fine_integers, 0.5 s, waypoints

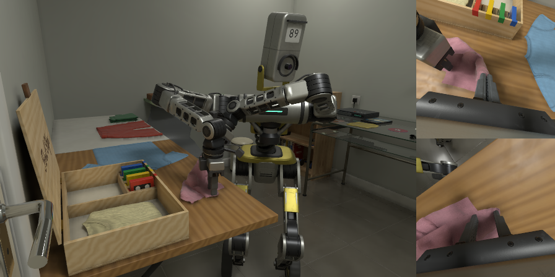R 436 -211 17, -6 -2 -100, 94 34 -6, 35. L 310 -257 92, 37 -53 -76, -81 -58 0, 2. Base. Camera 1257 -110 423, -95 -14 -27, -14 99 1
43640,-21089,1726,-17832,-25437,785,3509,31011,-25664,9169,23876,-12284,8691,217,0,0,0

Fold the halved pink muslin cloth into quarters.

43496,-21109,1266,-17832,-25436,787,3509,31022,-25636,9123,23888,-12279,8694,436,-29,-1,0
